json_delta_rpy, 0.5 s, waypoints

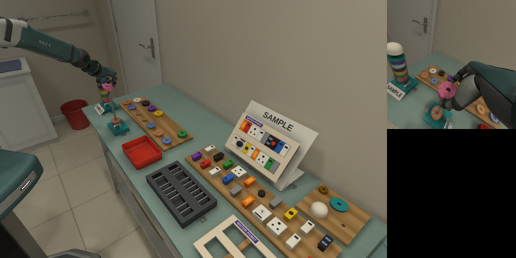R 129 665 247, -31 23 -92, 59 81 0, 29, tips 15 16 124, 15 76 126, 6 45 64. Base. Camera 762 -243 718, -19 79 -58, 98 22 -1

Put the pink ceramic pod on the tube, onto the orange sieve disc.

{"arm": {"position": {"x": 0.2, "y": 0.1, "z": -122.7}, "grip": 0.15, "thumb": {"thumb_x": 0.3, "thumb_y": 8.9, "thumb_z": -1.0}, "index": {"index_x": 0.8, "index_y": -8.6, "index_z": -1.1}, "middle": {"middle_x": 0.0, "middle_y": 0.0, "middle_z": -0.1}}, "base": {"forward": -0.1, "left": 0.0, "turn_left": 0.0}}
